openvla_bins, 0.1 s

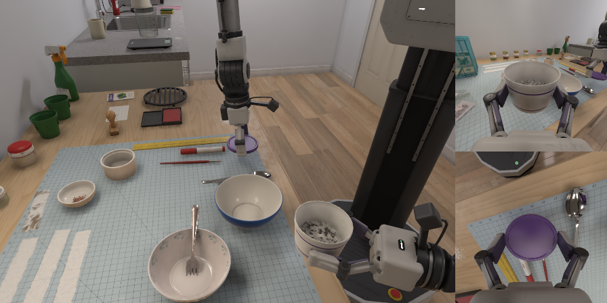R 45 -19 841, 14 82 56, -11 57 -81, 91. L 141 131 457, -93 -20 30, 36 -53 77, 76. Camera 514, -1 -82 -57

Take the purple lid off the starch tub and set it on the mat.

128 134 133 128 128 128 212 128 128 128 128 128 128 173
